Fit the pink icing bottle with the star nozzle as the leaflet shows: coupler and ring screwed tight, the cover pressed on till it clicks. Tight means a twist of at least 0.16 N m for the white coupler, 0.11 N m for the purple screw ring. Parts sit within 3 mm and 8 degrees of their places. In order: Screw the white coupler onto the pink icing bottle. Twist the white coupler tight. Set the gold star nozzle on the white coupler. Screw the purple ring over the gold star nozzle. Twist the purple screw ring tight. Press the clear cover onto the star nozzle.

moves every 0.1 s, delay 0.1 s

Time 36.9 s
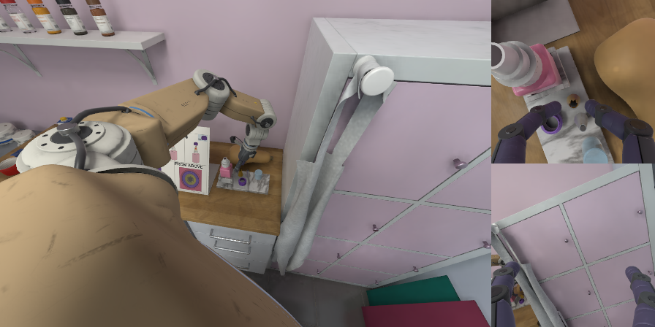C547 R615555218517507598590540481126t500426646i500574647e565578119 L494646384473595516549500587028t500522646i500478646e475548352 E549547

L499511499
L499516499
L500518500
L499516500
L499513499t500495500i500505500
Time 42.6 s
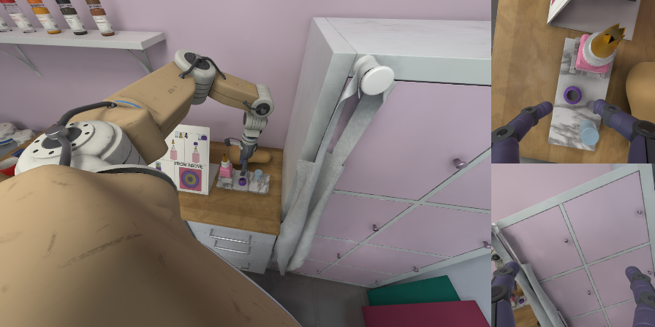C547 R615554218517507598590540481126t500426646i500574647e565578119 L496637372480598498488500599049t500533646i500467646e469540355 E549547

L500518500500487501500
L498509499500495500500
hold
hold
hold
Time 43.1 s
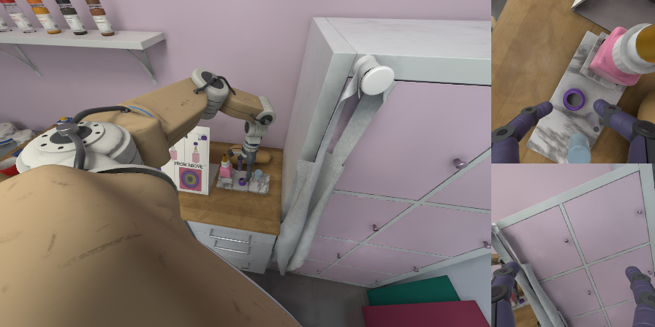C547 R615554218517507598590540481126t500426646i500574647e565578119 L496646372479597492464500593049t500533646i500467646e474548353 E549547

L500505500
L500513500
L499519500
L499520500
L499518499
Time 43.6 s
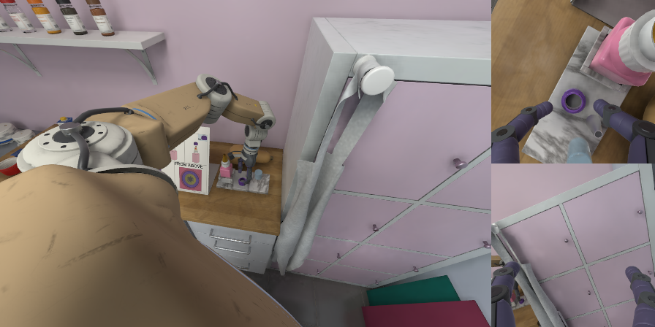C547 R615554218517507598590540481126t500426646i500574647e565578119 L496651372479597492465500594049t500533646i500467646e476551351 E549547

L499514499t500494500i500506500
L499508500t500488500i500512500
L499504499t500488500i500512500
Lt500497499i500504499
Lt500490496i500516494
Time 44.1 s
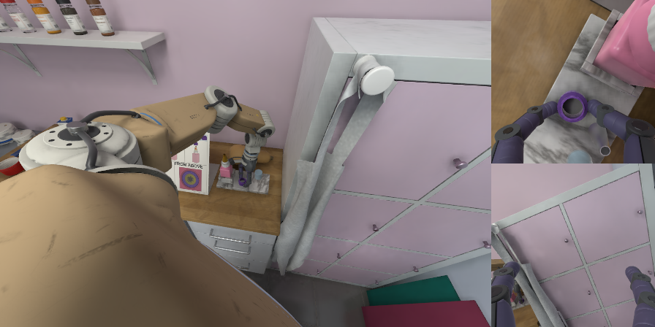C547 R615554218517507598590540481126t500426646i500574647e565578119 L496658372479597492465500594033t500524646i500475647e479556349 E549547

Lt500481492i500528488
Lt500477490i500533485
L498497500i500532486
L498490500t500477491i500532486
L499481499501499500500
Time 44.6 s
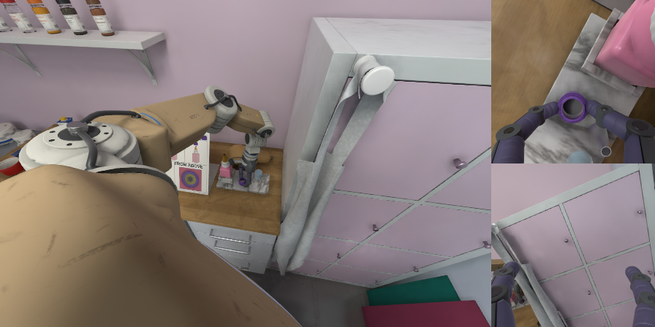C547 R615554218517507598590540481126t500426646i500574647e565578119 L496658372479597492465500594029t500523645i500477645e479556349 E549547

L499471499500496500500
L498462499500493499500
L496454500500490499500e484470509
L494450501500488500500e487463506
L490448503499487500500e487461503
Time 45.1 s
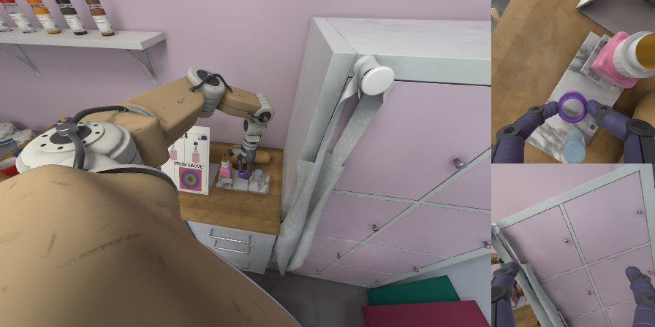C547 R615555218517507598590540482126t500426646i500574647e565578119 L496642372481598491456499590029t500523645i500477645e471545354 E549547

L484449505499487501500e485464502
L479455508499488501500e484469500
L474463510499489501500e483475499
L472474511499490500500e484482499
L473485510499492500500
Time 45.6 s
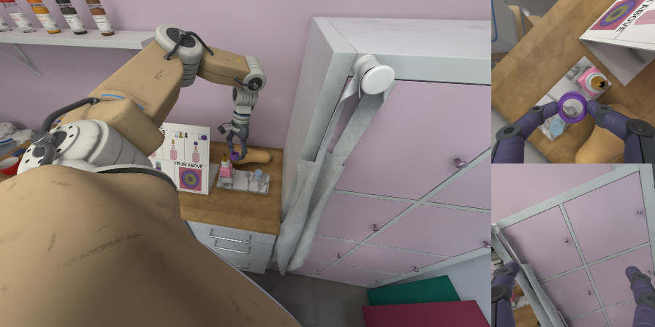C547 R615554218517507598590540481126t500426646i500574647e565578119 L488618376483598487437500578029t500523645i500477645e461527355 E549547

L478497508500494501500
L485503506500496501500
L492503503
hold
hold
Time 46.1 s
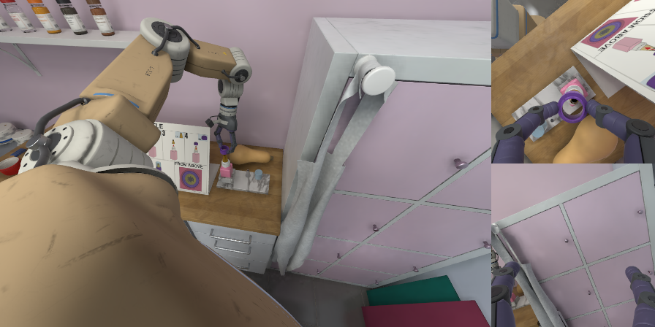C547 R615554218517507598590540481126t500426646i500574647e565578119 L478616380485598484430500571029t500523645i500477645e456526355 E549547

hold
hold
L498506499500495500500
L498514500500491500500
L498520500500489500500
L499522500500488500500
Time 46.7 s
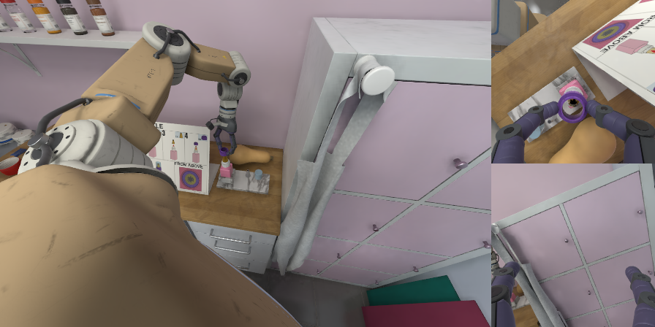C547 R615554218517507598590540481126t500426646i500574647e565578119 L478619380485597483425500566029t500523645i500477645e456528355 E549547

L499520499500489500500
L499515499501491500500
L499509499
L499506499
L499503499500500499500
